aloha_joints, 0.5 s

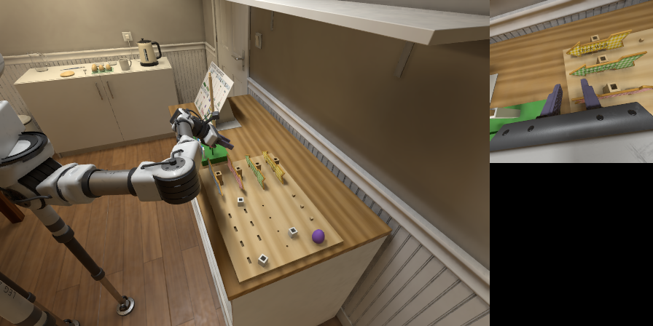R joints 31 96 -93 117 43 -83 -89, 797 199 959, 76 0 -65, 1 -100 1, 36. Torso joints 622. Base. Camera 561 -578 1498, 29 73 -62, 93 -37 1
[0.545, 1.670, -1.630, 2.048, 0.758, -1.451, -1.552, 0.33, 0.622, 0.000, 0.000, 0.000]

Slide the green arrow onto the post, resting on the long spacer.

[0.721, 1.639, -1.676, 1.943, 0.729, -1.222, -1.715, 0.33, 0.619, 0.000, 0.000, 0.000]
